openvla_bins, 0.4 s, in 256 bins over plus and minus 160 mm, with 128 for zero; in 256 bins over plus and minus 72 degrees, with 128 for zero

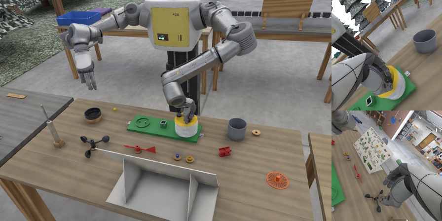R -334 -121 1093, 7 80 60, 19 57 -80, 33, tips 15 26 134, 25 75 135, 7 75 135, -11 44 71. L 110 42 1158, 6 80 60, -46 55 -70, 18, tips 16 -32 134, 25 -65 134, 7 -67 135, -11 -46 60. Base. Camera 847, -7 -80 -59

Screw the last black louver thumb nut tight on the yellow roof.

128 128 128 128 128 128 80 128 128 128 128 128 128 128 128 128 128 128 128 128 128 128 133 195 178 9 127 138 131 128 127 128 128 124 130 128 128 128 128 128 128
